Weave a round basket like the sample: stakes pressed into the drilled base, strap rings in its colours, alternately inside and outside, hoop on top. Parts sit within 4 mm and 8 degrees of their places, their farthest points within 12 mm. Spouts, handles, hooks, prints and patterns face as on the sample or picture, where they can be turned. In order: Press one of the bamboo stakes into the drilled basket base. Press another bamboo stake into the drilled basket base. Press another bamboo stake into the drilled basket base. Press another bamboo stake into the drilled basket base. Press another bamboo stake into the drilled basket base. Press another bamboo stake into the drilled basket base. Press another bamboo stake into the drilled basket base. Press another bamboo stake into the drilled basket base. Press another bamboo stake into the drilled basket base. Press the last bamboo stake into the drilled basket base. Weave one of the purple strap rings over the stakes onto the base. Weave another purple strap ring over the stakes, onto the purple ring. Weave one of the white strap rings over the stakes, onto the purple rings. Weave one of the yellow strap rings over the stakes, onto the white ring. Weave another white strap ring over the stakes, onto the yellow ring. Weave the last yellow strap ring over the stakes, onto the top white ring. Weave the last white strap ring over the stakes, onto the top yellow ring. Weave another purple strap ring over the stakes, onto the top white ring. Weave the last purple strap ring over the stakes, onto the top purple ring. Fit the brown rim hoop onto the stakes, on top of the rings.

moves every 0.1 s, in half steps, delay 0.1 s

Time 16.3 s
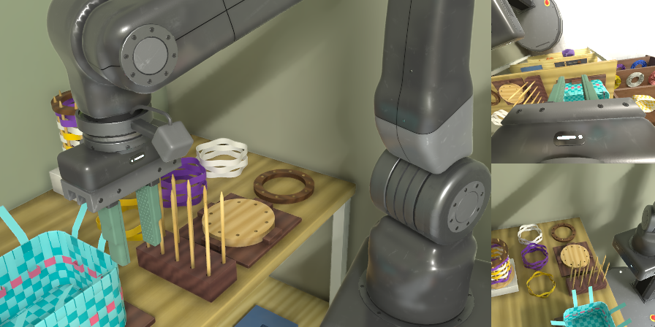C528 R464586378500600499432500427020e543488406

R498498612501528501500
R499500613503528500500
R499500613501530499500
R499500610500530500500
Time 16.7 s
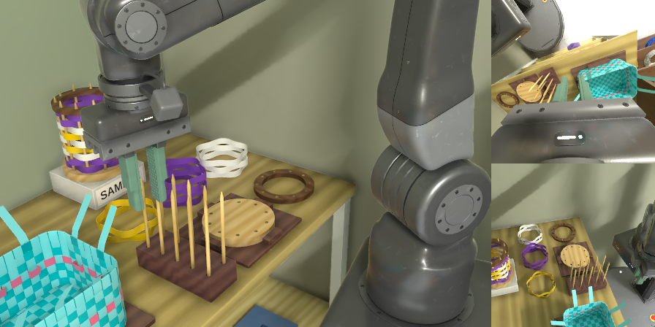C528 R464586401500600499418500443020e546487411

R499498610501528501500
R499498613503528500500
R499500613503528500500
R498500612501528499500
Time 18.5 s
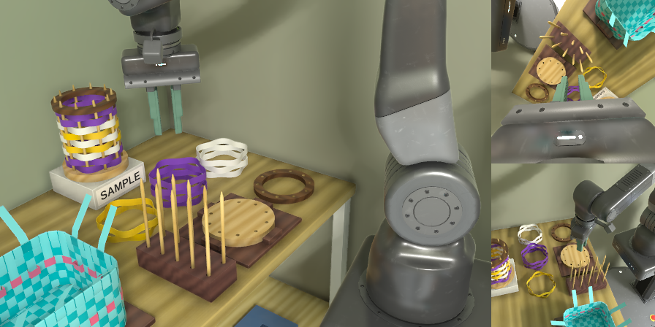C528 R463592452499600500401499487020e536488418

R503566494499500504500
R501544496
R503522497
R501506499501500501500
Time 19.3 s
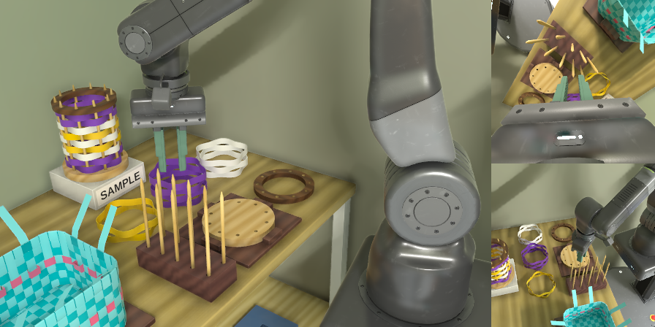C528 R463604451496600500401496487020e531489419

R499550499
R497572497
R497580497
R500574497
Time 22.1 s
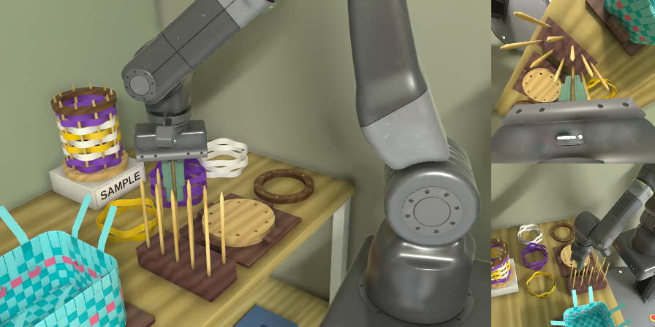C528 R464615451496600500401496487005e524491421

R545478546
R562494563500500497500
R570498571
R573502574500500497500
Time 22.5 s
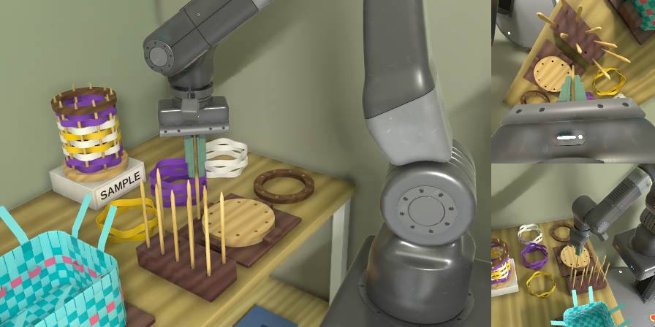C528 R477612465497600499401497486005e531490423

R572502573
R572502573501500496500
R572502570
R559508557
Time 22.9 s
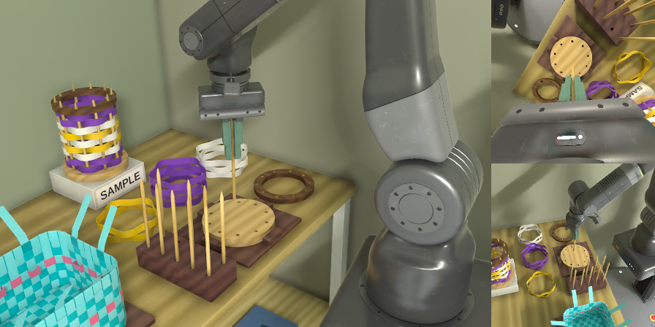C528 R491613479499600499401499486005e534490428

R542514543
R522522523
R507526507501500499500
R500522500
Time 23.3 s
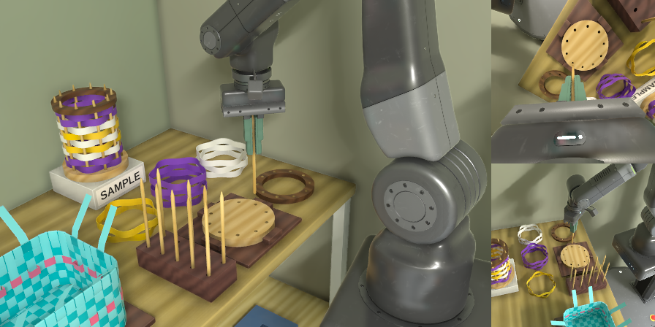C528 R496617485500600500401500486005e532491433

R499516499
R501508499
hold
hold
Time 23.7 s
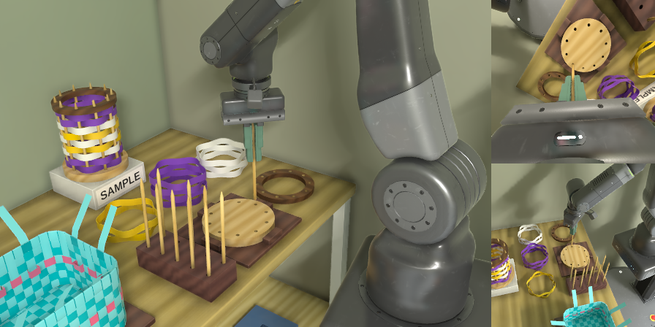C528 R496619485500600500401500486005e531491434

hold
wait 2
R500504497
R500510497
R500514497
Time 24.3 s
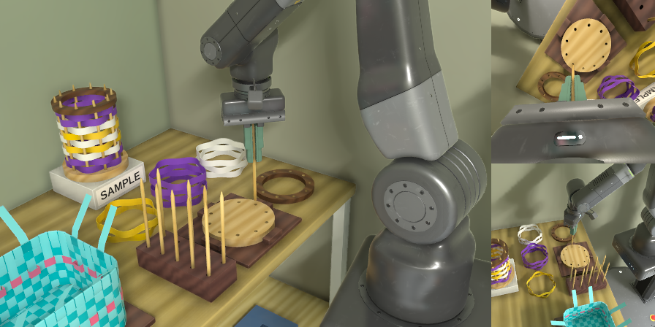C528 R496620484500600500401500486005e530492434

R500516497
R501518499
R501518499
R501518499
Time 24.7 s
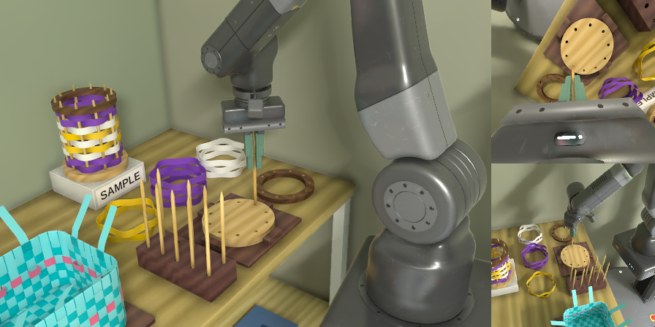C528 R496624484500600500401500486005e528493436

R501516499
R501514499
hold
hold
R500516500
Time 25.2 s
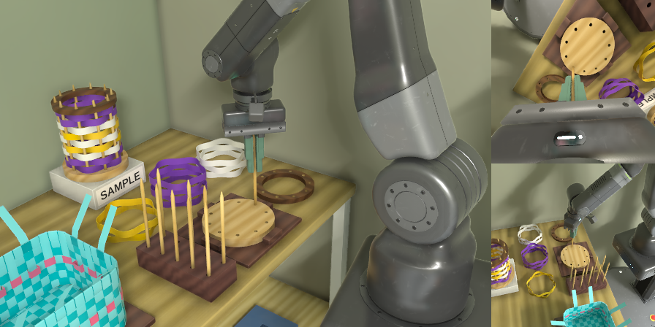C528 R496625484499600500401499486005e527493437

R500520500
hold
hold
R501508499
R501498499500500500515
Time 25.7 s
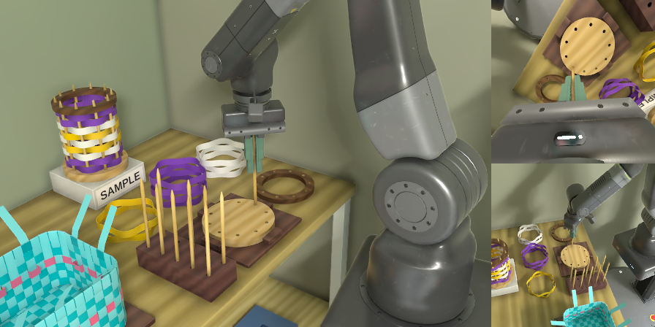C528 R496625484500600500401500486005e527493437

R501496499
hold
hold
R500494500
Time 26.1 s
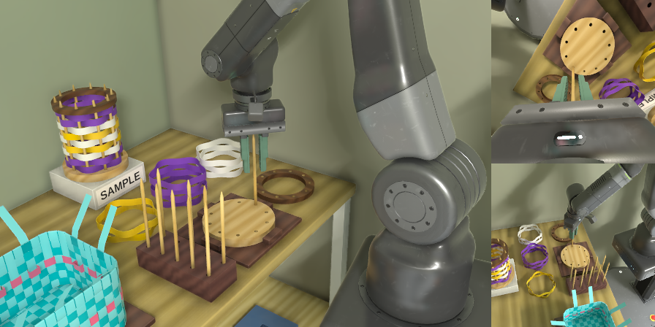C528 R496624484500600500401500486020e528493437

R500478500
R501456499
R500426497
R500406497
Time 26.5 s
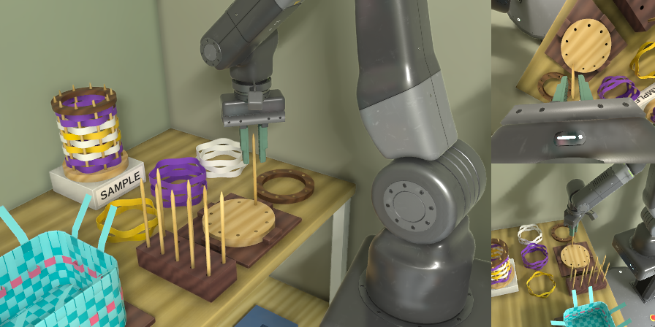C528 R496615484500600500401500486020e534490431

R499398496
R493406487
R478430466
R461456443
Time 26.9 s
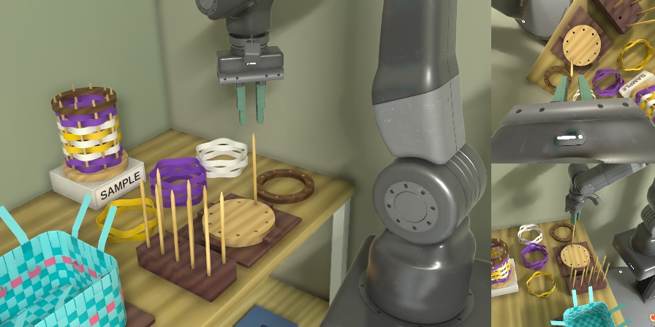C528 R494596481500600500401500486020e545487421

R448480425500500503500
R444494415
R443500410
R441502412497500503500
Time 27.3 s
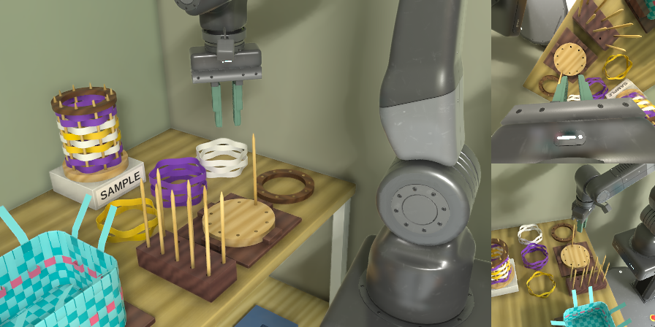C528 R483593464499600500401499486020e547487417

R441506415499500504500
R447516420
R461540440
R473564464
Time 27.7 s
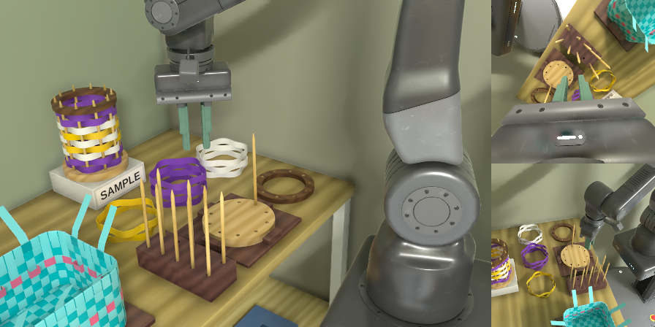C528 R472597447497600501401497486020e544487416

R486580486497502503500
R494584494
R500584500
R499582501
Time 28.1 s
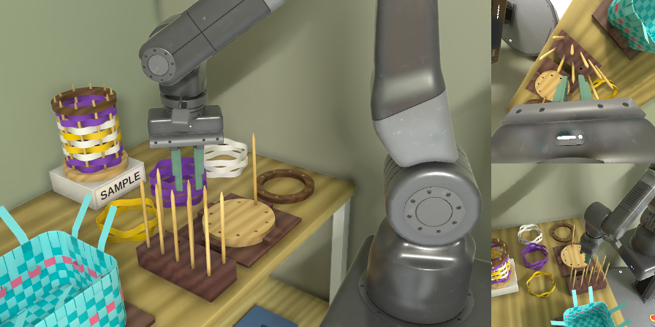C528 R470615445496600499401496487020e530490418

R499568501
R499548499
R501526499
hold
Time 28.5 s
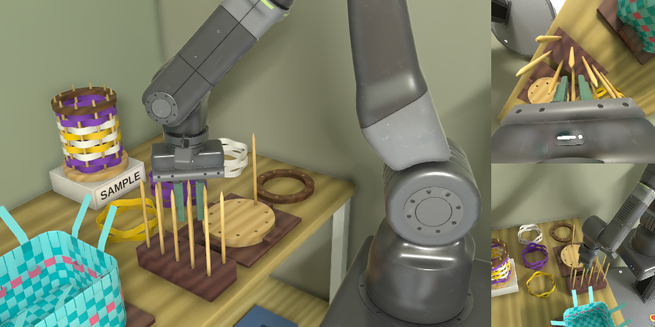C528 R469626445496600499401496487020e520493420

hold
R501498499500500500480
hold
hold
R501498501
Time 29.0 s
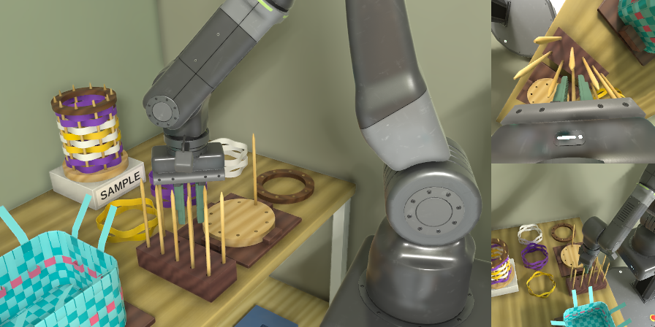C528 R469626445496600499401496487005e520493420

hold
hold
R503480500
R503460500
R506442503
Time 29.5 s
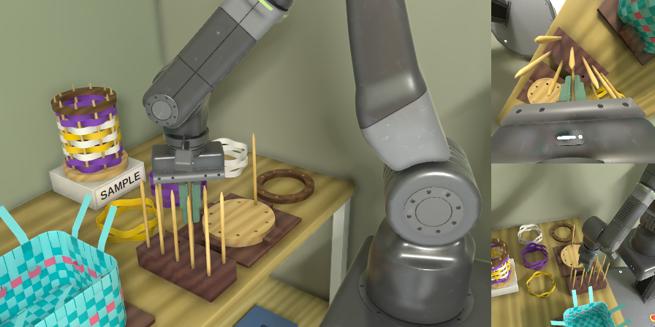C528 R469623445496600499401496487005e524491419

R507438510
R517454531
R526476555500500497500
R536494577
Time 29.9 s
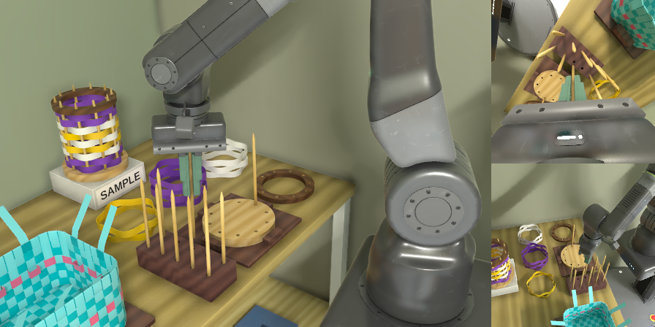C528 R472613450496600499401496487005e532489420

R539500588503500497500
R542502594503500497500
R542502594
R543504592500500497500
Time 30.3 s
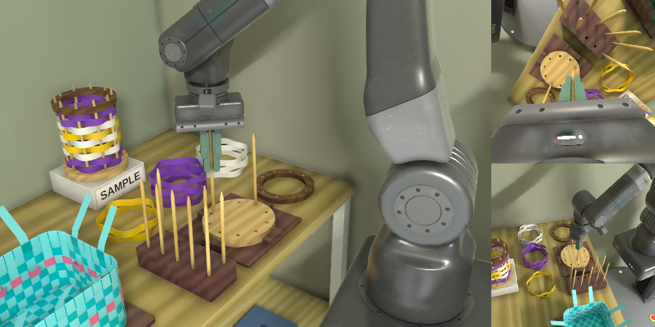C528 R480612469498600499401498487005e532490426

R540504587
R532510570503500497500
R522518548
R513524524
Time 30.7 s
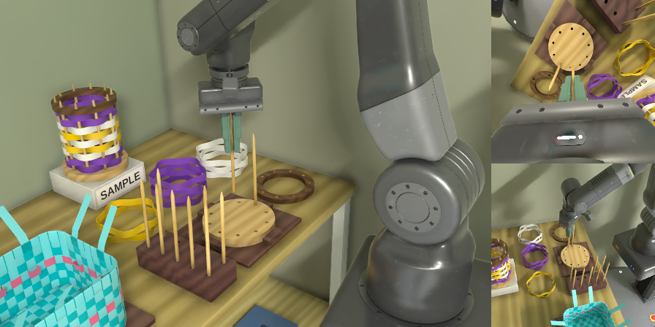C528 R488614486499600500401499487005e529492434

R504528507
R501524499
R500516497
hold
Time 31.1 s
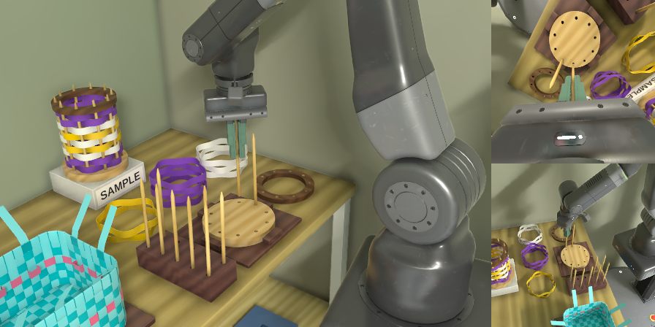C528 R489620488500600500401500487005e526493437

hold
hold
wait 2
R500506497
R499510496
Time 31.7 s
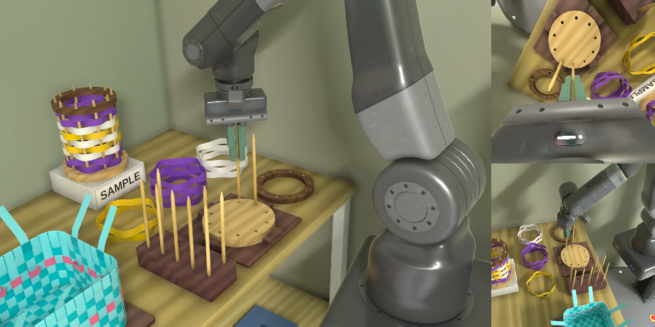C528 R488620487500600500401500487005e525493437

R500514497
R501516499
R501518499
R501518499
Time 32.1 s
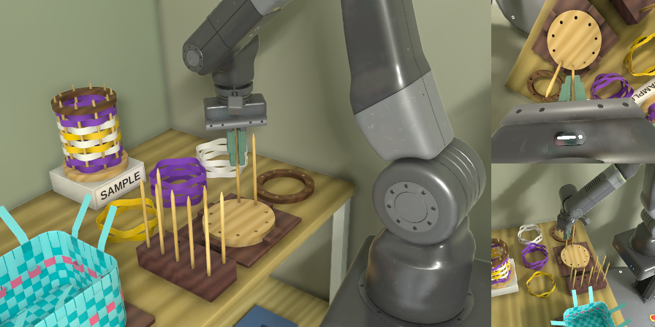C528 R488623487500600500401500487005e523495439

R501516499
R501518499
hold
hold
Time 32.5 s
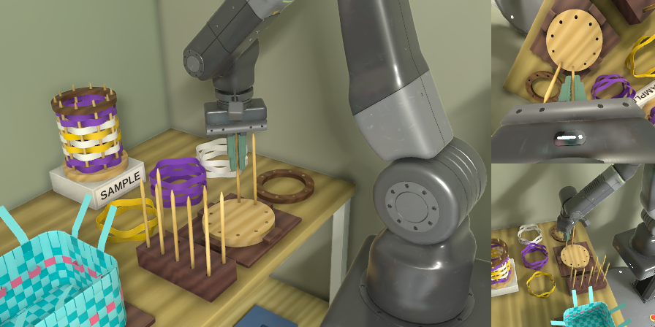C528 R488625487500600500401500487005e522495439

hold
hold
R501508499
R501500499500500500515
R501498499
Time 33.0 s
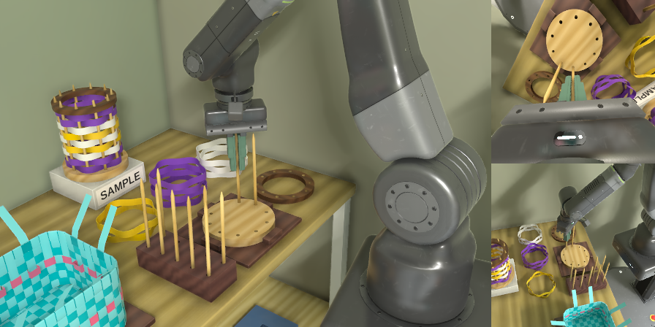C528 R488625487500600500401500487005e522495439

hold
hold
R500494500
R500476500
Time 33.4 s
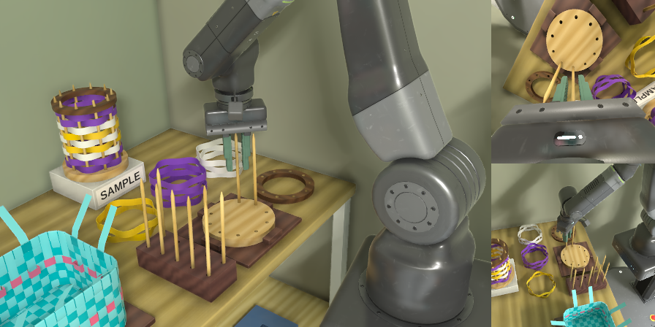C528 R488625487500600500401500487020e523495439

R501454499
R501426499
R500404497
R500394497
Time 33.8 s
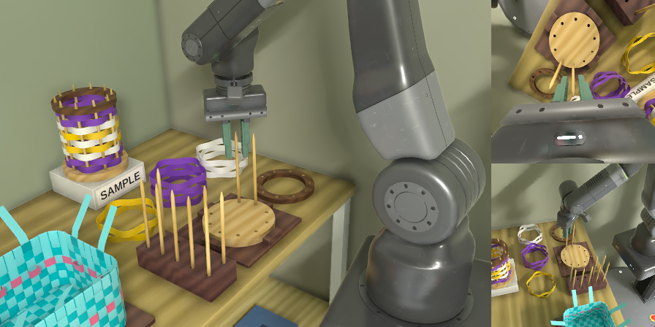C528 R488610487500600500401500487020e532491432

R499398493
R495416474
R488440450
R482474425499500501500
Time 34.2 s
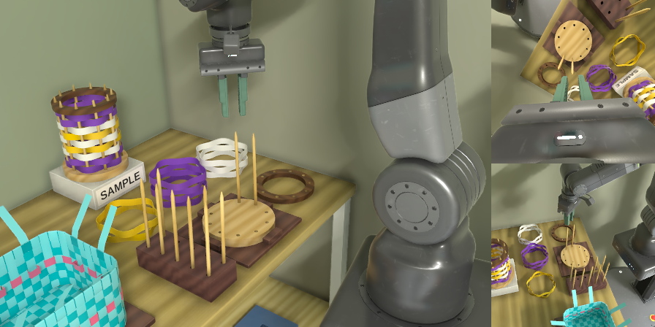C528 R487593483500600500401500487020e542488423

R478504406
R478520398500500503500
R475522398
R475522398
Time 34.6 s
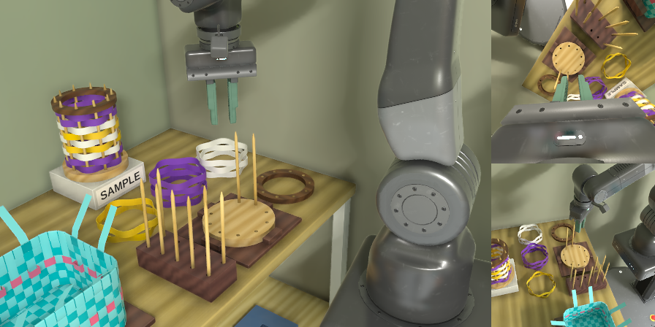C528 R483594464498600500401499487020e548487416

R477526399497500503500
R481536412
R482546431
R486564460499500501500
